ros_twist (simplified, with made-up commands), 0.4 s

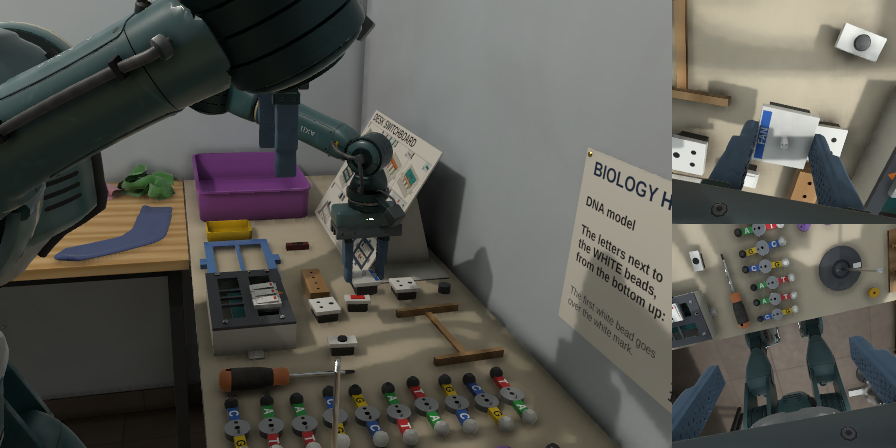R 349 -51 388, 0 0 -100, 0 -100 0, 110. L 545 236 96, 1 0 -100, -100 0 -1, 45. Base. Camera 244 -726 562, 24 91 -35, 97 -24 4

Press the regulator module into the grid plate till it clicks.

right_twist: {linear: {x: 0.000, y: 0.000, z: 0.000}, angular: {x: 0.00, y: 0.00, z: 0.00}}
right_gripper: {position: 0.110}
left_twist: {linear: {x: -0.203, y: 0.111, z: 0.085}, angular: {x: 0.01, y: 0.00, z: 0.00}}
left_gripper: {position: 0.033}
cmd_vel: {linear: {x: 0.000, y: 0.000}, angular: {z: 0.000}}
